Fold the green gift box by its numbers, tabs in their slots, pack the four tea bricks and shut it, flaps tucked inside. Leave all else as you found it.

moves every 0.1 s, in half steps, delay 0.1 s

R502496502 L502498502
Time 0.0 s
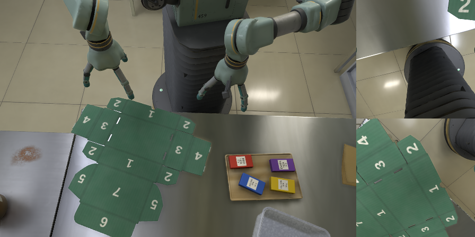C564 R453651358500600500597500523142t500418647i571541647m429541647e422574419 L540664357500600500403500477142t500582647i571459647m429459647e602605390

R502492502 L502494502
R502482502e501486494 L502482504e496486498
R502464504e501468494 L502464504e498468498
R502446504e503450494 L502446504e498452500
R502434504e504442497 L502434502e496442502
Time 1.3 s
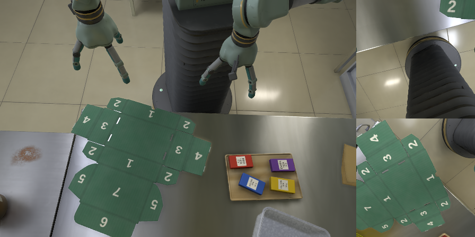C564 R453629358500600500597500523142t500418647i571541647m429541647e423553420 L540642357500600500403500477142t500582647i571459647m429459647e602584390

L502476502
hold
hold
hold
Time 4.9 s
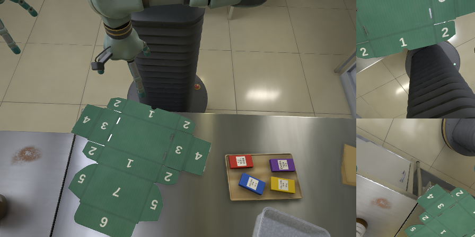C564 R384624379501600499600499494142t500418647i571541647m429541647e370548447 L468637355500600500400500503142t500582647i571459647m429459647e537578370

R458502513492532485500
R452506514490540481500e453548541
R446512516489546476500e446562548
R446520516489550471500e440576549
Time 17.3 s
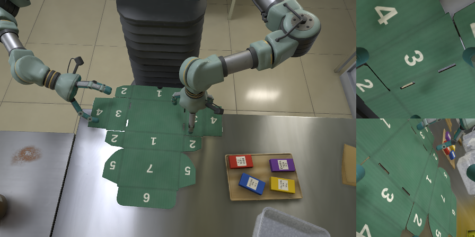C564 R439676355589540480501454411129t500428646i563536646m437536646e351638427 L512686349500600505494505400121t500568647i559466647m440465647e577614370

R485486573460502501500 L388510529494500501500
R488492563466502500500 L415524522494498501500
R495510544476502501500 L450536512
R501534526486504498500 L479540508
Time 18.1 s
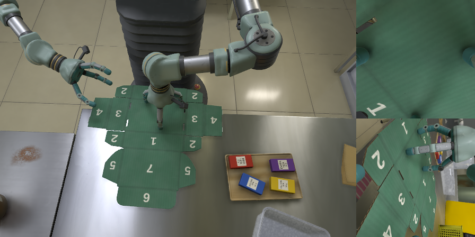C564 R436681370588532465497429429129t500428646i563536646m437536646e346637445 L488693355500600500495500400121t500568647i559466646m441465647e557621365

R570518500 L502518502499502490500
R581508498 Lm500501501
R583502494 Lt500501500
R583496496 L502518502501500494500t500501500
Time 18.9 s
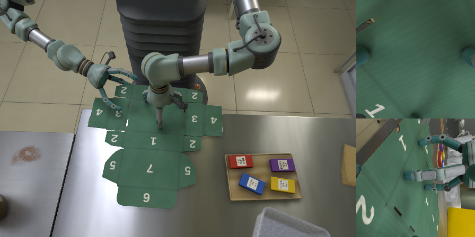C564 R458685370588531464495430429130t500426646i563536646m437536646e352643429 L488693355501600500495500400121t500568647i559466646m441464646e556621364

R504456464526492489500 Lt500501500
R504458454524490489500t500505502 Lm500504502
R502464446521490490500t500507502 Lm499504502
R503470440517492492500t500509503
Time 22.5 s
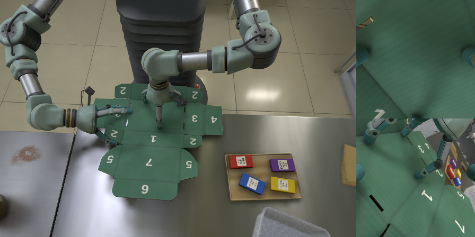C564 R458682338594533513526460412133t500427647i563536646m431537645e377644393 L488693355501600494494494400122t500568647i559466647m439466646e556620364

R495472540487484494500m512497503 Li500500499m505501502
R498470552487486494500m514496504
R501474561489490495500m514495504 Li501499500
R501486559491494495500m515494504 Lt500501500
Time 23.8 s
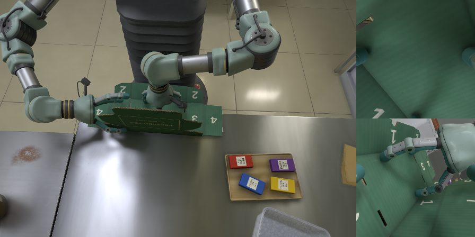C564 R456679347594530519532449421127t500427647i563536646m442537647e372644398 L488693355501600499495499400122t500568647i560465647m440465647e556620364

R492516479m503491501 Lt500501500
R473524471m502491501
R449524474 Lm507502502
R431518486502500500500m502495500
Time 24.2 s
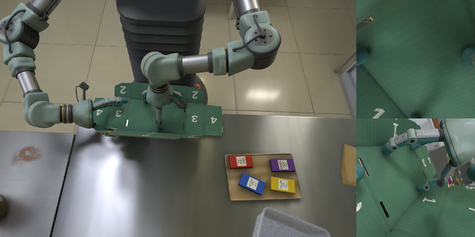C564 R454681343594530519533449420126t500427647i563536646m440532648e374645396 L488693355501600499495499400122t500568647i560465647m440466647e556620364

R432510496m502498500
R443502505502504500500t500494500i505503500m494503500
R456496517502512500500m491506500 Lt500501500
R461492523502520502500t500495500i505503500m492509499
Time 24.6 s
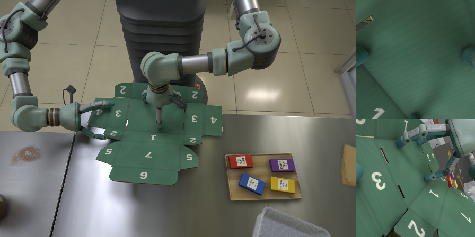C564 R444683342594529519532449420128t500426647i564537646m440530648e373644397 L488693355501600499495499400122t500568647i560465647m440466647e556620364

R462488530502526500500t500493498i506504499m491510497
R474492533500526500500t500495499i504502500m495506498
R492498535498526500500t500488494i509505495m490507494 Lt500501500m507502502
R514502536496524500500t500496499i503501499m497502498
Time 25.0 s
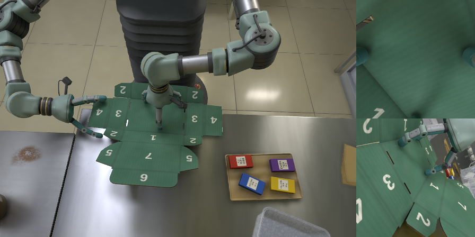C564 R437682347595529505520450416142t500416645i573542645m428541646e364643407 L488693355501600499495499400122t500569647i560465647m440466647e556621364

R526506535496522500500t500491494i508505493m491505493
R535506528496516500500t500491494i508505493m491505493 Lm508501502
R542506517498510500500t500492494
R556502507m496503497
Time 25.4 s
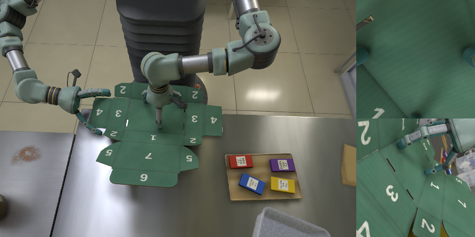C564 R440683352595530494511448415142t500406639i580546640m420546640e358644417 L488693355501600499495499400122t500569647i560465647m440466646e556621364

R575500499
R587500496
R595498495
R585492496t500502501
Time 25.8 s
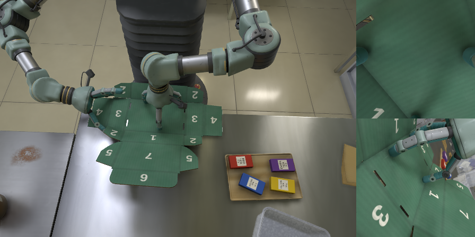C564 R451684352595529492509448415142t500401636i584549637m415549637e360646414 L488693355501600499495499400122t500569647i560465647m440465646e556621364

R567480498504500498500
R544470499506500499500 Lm508502502
R526458501t500502502m504499502
R520450502506498497500t500507504i494497503m508498504
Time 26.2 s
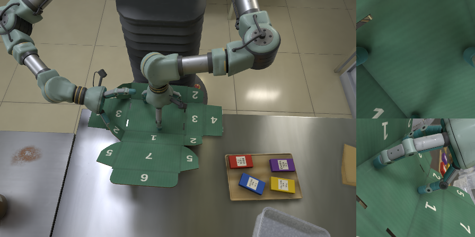C564 R462682351595530492509450414142t500399634i584549637m409549633e364647409 L488693354501600499495499400121t500569646i560465647m442465646e556621364

R514446504505498495500t500515508i485491508m520494511 Lt500500501m506502502
R510454503t500525511i472484511m533489515 Lt500499501m505502502
R505468505t500521510i476486509m533489515 Lt500498501m503501502
R502482504t500521509i477487507m541485516
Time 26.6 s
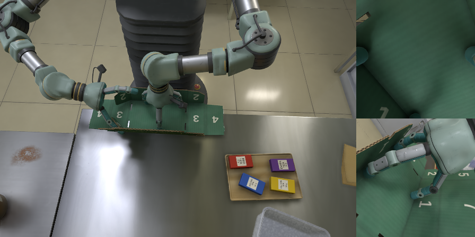C564 R463676352596529493508453412142t500411641i564537646m412546635e363644409 L488693354501600498495498400121t500571646i560465647m444467647e556620364

R502492504t499518507i482490505m540486514 Lt500497501m502500502
R502494504t499517506i486492503m540486512 Lt500496501m501499501
R501496506t499517505i488493502m536484510 Lm500499501
R497498506t499522505i490494500m530479509 Lt500495501m499498501
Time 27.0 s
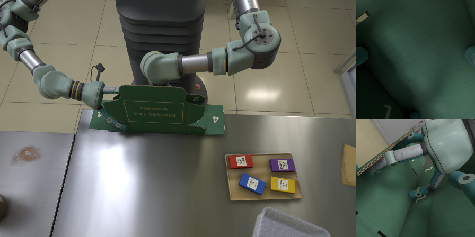C564 R462675352596529493508452413125t500421646i543525652m431546644e362643409 L488693354501600498495498400120t500571647i560465647m444468647e556620364

R497500506t499516503i501500500m520481508 Lm498498501
Rt500506502i504502500m510491505 Lt500494501
R504496502t500497499i504502500m500499499 Lm497497500
R506496501t500495499i502502500m499499499 Lt500494500
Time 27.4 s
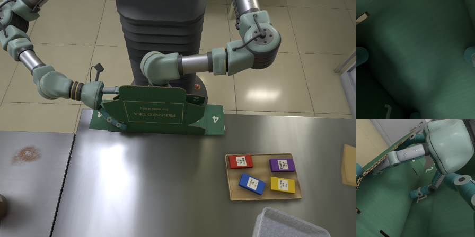C564 R461676352596528493508452413123t500423647i541524652m431548645e362644410 L488693354501600498495498400120t500570647i560466647m444468648e556620364

Rt500496499i503502501m499499500 Lm496496499
Rt500496499i504502501m499499501
R502498500t500495498i516509500m497498500 Lt500494501m496496500
Rt500494496i522513496m499496501 Lt500494501m495496500
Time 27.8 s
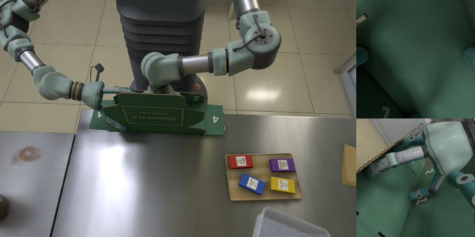C564 R462675352596528494508452413135t500415645i544526653m426551642e362644409 L488693354501600498494498400120t500570646i559466647m443467647e556620364

Rt500495496i522513493m501494502
Ri516509493m502492503 Lt500494501
Rt500499499i510505495m503491503 Lm494495500
R500500502t500502501i506503497m503490504 Lt500493501
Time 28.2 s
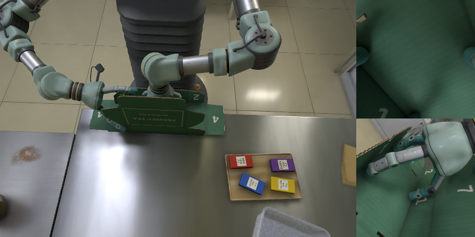C564 R462675352596528494508452413142t500407639i570541647m424550642e362644409 L488693354500600499494499400120t500569646i559466647m443467647e556620364

Rt500505503m503489504 Lm493495500
Rt500507504m503489504
R500500502t500508504i499500500m503491503
Rt500511506i491495504m509491505 Lt500495501m493495499
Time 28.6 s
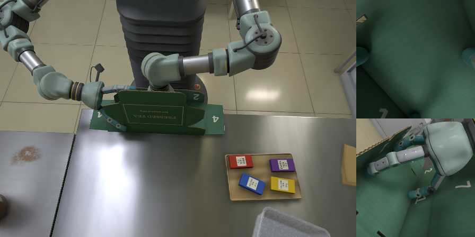C564 R462675352596528494508451413142t500408641i574542645m425546643e362644409 L488693354500600499494499400119t500567646i559466647m442467647e556620364

Rt500516507i483490506m518488507
Rt500517506i480488506m522486507 Lm492494499
Rt500509503i491495503m514489506 Lt500496502
Rt500502501i501500500m509491504
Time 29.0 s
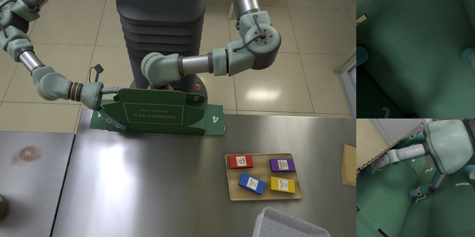C564 R461676352596528494509452413137t500418645i556532651m430545645e362644409 L488693354501600498494499400123t500567647i560466647m438464646e556620364

Rt500499500i508505498m505493503 Lm497498500
Rt500498499i510506497m503496502 Lm498498500
Rt500499499i509505497m502497501 Lt500498500i499501500m499499501
Rt500499500i507504497m502497501 Lt500495500i494504501m507504502
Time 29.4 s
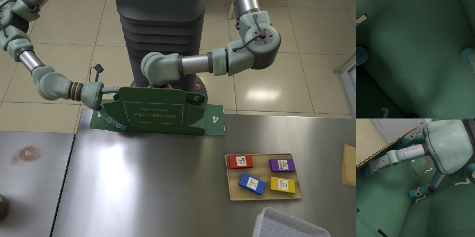C564 R461676352596528494509452413142t500413643i564537649m428545645e362644409 L488693354501600498494498400123t500567648i560465647m437464646e556620364

Ri506503497m501497501 Lt500491501i488507502m514508503
Ri505503498m501497501 Lt500488501i485509502m518510503
Rt500502501m500497501 Lt500489501i487507502m516509503
Lt500492500i491504500m514507502
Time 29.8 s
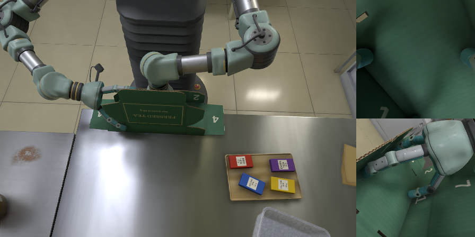C564 R462676352596528494508452413142t500410643i570540646m426546643e362644409 L488693354501600499495499400118t500566647i555469648m438465646e555620364

Ri501501499m500497501 L507514505t500498500i498500500m509505501
R502502500i501501499 L509500505502498498500t500500501i501499500m508504501
L509480505502498500500t500501500i503498500m507503501
Rt500502501 L513460506502496502500t500502500i504497500m505502501
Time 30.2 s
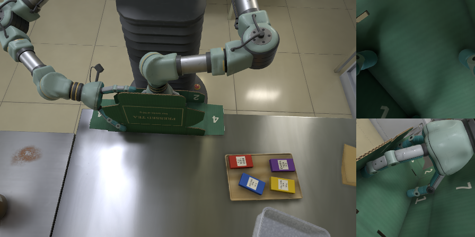C564 R462676352596528494508452413142t500410642i573542645m424547643e362644409 L488693355502600500495500400112t500564648i552471648m440467646e555620364

Ri499499501m504495503 L513430506500498504500t500504499i506496499m499499500
Rt500506502i494496503m508492504 L519400508i506496499m496498500
Rt500508503i491495504m512490506 L533390510500492504500
Rt500506503i494496503m509492505 L559400509501480510500t500501500
